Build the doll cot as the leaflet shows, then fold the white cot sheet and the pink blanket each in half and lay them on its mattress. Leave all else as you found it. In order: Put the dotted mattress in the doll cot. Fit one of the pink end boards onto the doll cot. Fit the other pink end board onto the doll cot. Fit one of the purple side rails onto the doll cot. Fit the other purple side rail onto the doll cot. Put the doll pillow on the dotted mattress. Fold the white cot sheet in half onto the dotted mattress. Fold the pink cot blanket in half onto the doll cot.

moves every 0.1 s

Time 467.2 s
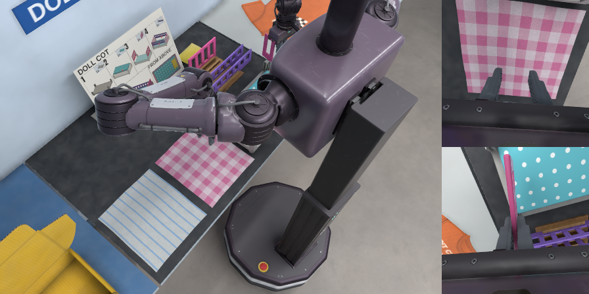C560 R563753504500600500425500433006e631655510 L492768414500600500578500437040e448663366

R525506493500486500500
R518505495500490500500
R509502497
R503500498
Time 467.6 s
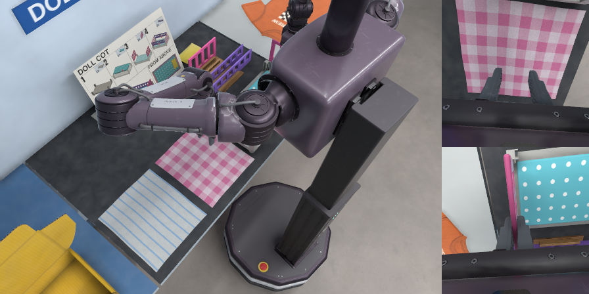C560 R571755502500600500437500422006e639658506 L492768414500600500578500437040e448663366

hold
R500499499500499500500
hold
hold
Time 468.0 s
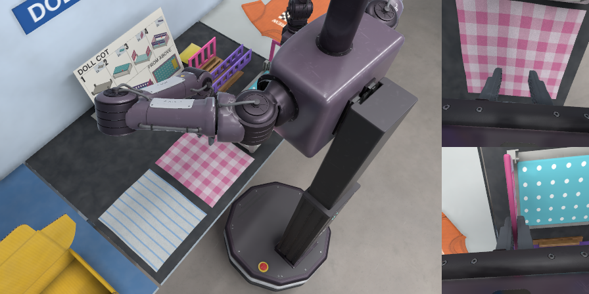C560 R571755502500600500438500422006e639658506 L492768414500600500578500437040e448663366

hold
hold
R499499499
hold
hold
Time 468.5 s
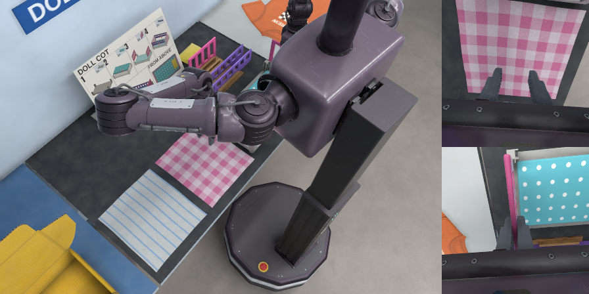C560 R571755502500600500438500422006e639658506 L492768414500600500578500437040e448663366

hold
R500501498
R500503498
R501505499
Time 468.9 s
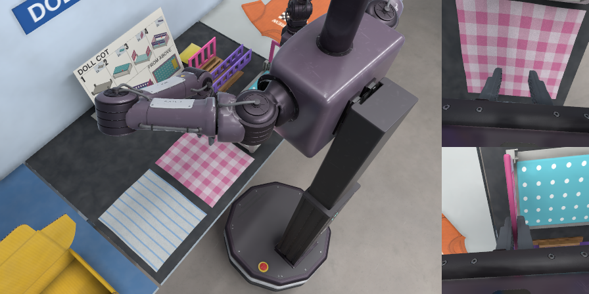C560 R571757502500600500438500422006e638658507 L492768414500600500578500437040e448663366

R501507499
R500509498
R500512498
R500517499e493510504
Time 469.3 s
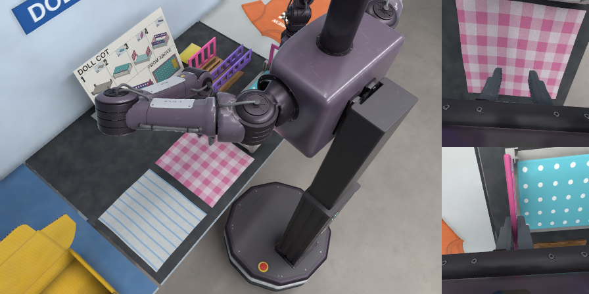C560 R571762502500600500437500422006e637659507 L492768414500600500578500437040e448663366

R501522499500500500500e494513504
R501521499e494510503
R500516499
R500509499
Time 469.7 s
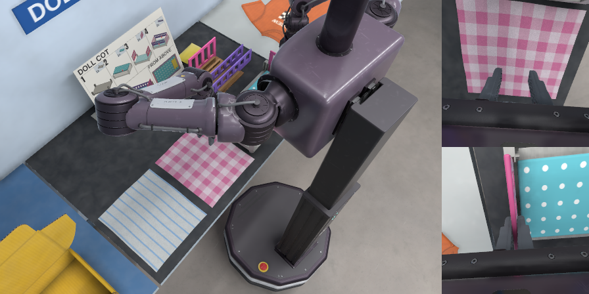C560 R571771502500600500438500422006e635664508 L492768414500600500578500437040e448663366

R500504498
R500502498
hold
L500500499
hold
R501502499500500500514
hold
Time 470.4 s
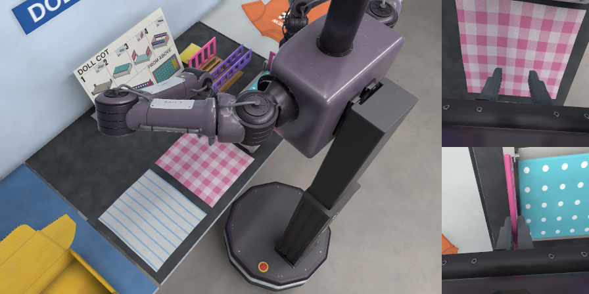C560 R571771502500600500437501422006e634664509 L492768414500600500578500437040e448663366

R501501499
R501500499
R500498499
R500497499
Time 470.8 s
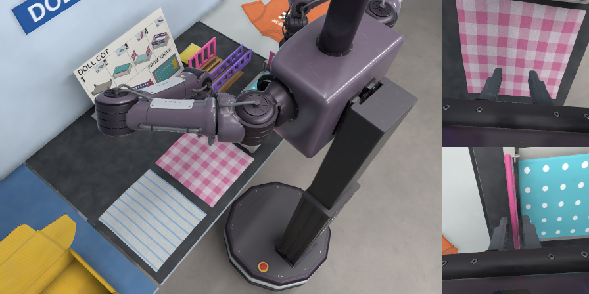C560 R571771502501600500437500422020e634664509 L492768414500600500578500437040e448663366

R500495498
R500488498
R500479499
R499469501500502500500
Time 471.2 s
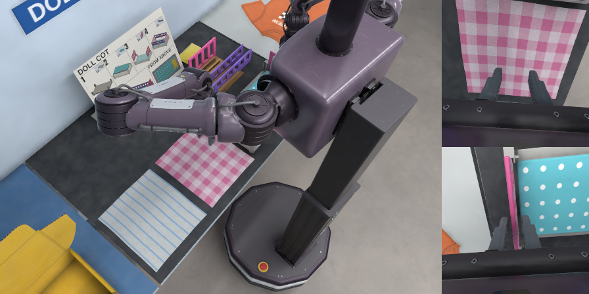C560 R571766502500600500438500422020e636663508 L492768414500600500578500437040e448663366

R496464504500506500500
R491474510500517500500
R486487516500526500500
R483494519500530500500
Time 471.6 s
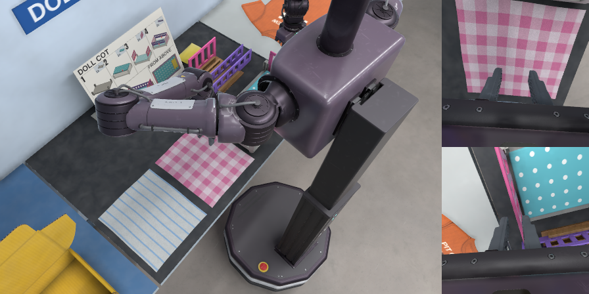C560 R567755506500600500421500439020e636660508 L492768414500600500578500437040e448663366

R482495520500531500500e478493508
R482495519500531500500e479493507
R483494519500531500503e480498507 Le501499503
R484495519500531500500e480501506
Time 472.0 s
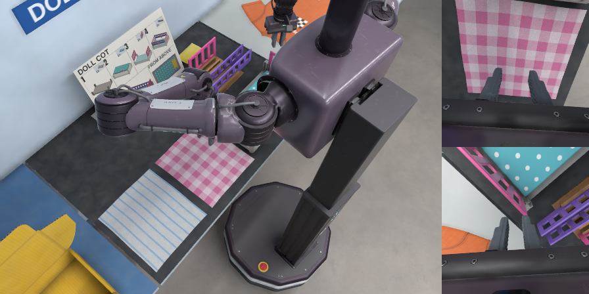C560 R559753515500600500401500483020e628659511 L492768414500600500578499437040e448663366

R483497519500531500500
R483499519500531500500
R482501519501531500500
R483504518501531500500
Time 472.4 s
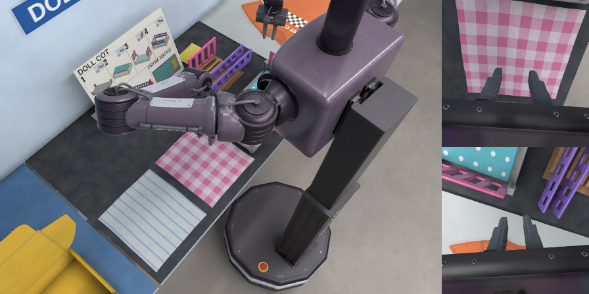C560 R551752525500600500405500531023e619659513 L492768414500600500578500437040e448663367

R484507518500531500500
R484508518500531500500
R484509518501531500500e475505502
R483509519501531500500
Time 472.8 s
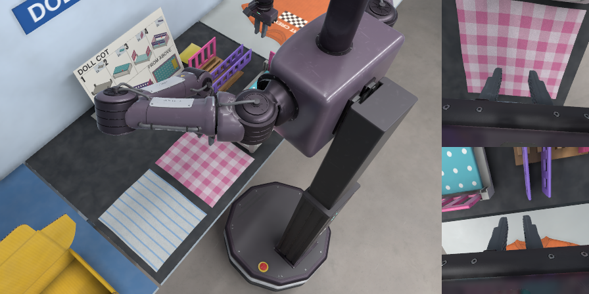C560 R543756533500600499430501571023e610662514 L492768414500600500578500437040e448663367

R483509518501530500500
R484509518500530500500
R485509517500530500500
R488507513501524500500
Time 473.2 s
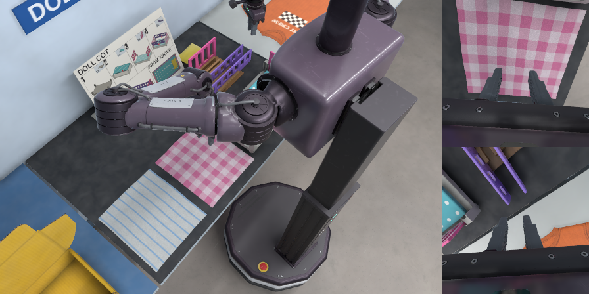C560 R536761542501600499470501595023e599666514 L492768414500600500578500437040e448663366

R491504509501517500500
R496501505501509501500
hold
hold
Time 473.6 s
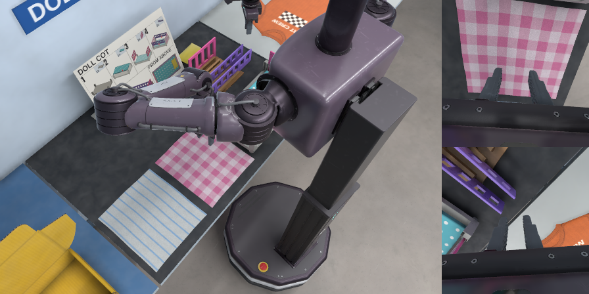C560 R533762545500600500486500599023e596668514 L492768414500600500578500437040e448663366

hold
hold
B498496506
B496489517
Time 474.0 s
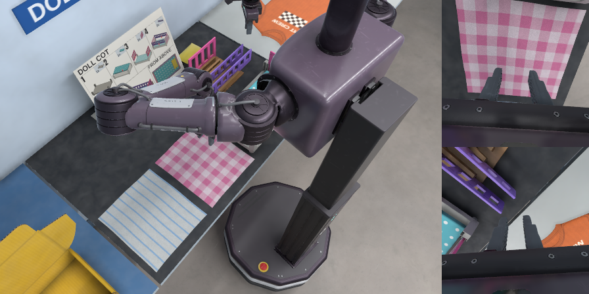C560 R533762545500600500485500599023e596668514 L492768414500600500578500438040e449663366

B493482529
B490475539
B488468548
B486463557
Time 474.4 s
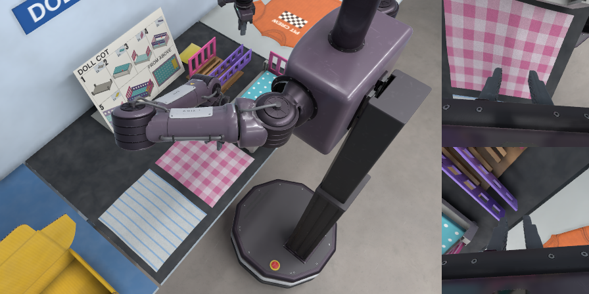C560 R525762543500600500474500597023e592668520 L500768408500600500585500447040e462663356

B485458565
B484455571
B484453574
B483451576
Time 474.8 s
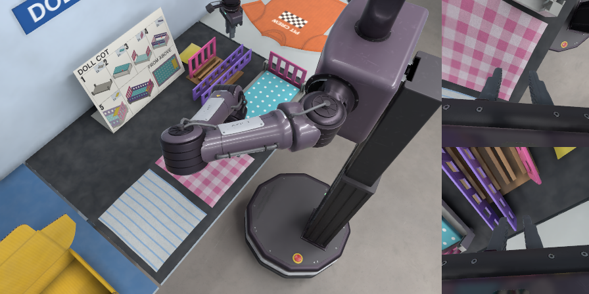C560 R513762537500600500454500589023e582668529 L517768400500600500594500467040e491663341

B483451576
R502500500 B484452574
B485455570
B486459564
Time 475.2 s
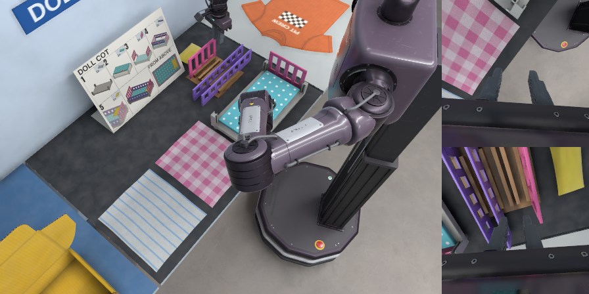C560 R501762529500600500435500576023e570668537 L536768397500600500599500489040e524663333

B487464557
B488469549
B490475539
B493483527
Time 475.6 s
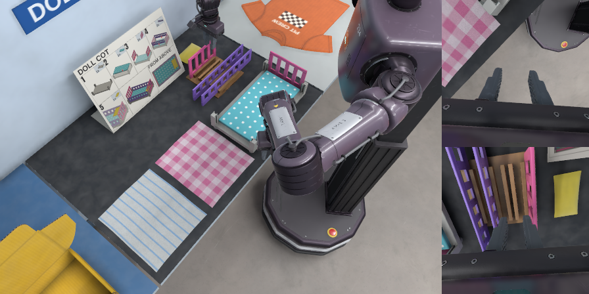C560 R493762522500600500424500565023e561668540 L549768397500600500600500504040e547663332

B496490516
hold
hold
hold
